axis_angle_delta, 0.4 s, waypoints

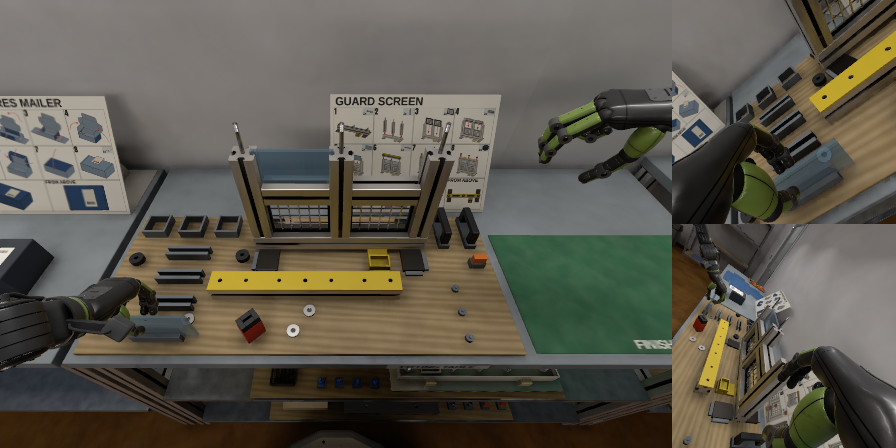R 464 -340 344, 12 32 -94, 33 88 34, 53, tips 15 13 124, 23 81 125, 6 80 125, -10 40 66, -21 39 60. L 340 351 88, 0 0 -100, -100 1 0, 21, tips 15 -29 124, 24 -65 125, 7 -65 126, -10 -40 66, -21 -39 60. Base. Head 0 49. Camera 100 0 625, 66 0 -75, 0 -100 0

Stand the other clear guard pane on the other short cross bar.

right position: 0.0 0.0 0.0; gripper: 5.3; thumb: 0.0 0.0 0.0; index: 0.0 0.0 0.0; middle: 0.0 0.0 0.0; ring: 0.0 0.0 0.0; little: 0.0 0.0 -0.1
left position: 0.0 0.0 0.0; gripper: 0.6; thumb: 0.0 -0.7 0.0; index: 0.0 0.9 0.0; middle: 0.0 1.0 0.0; ring: 0.0 0.0 0.0; little: 0.0 0.0 0.0
base: 0.0 0.0 0.0
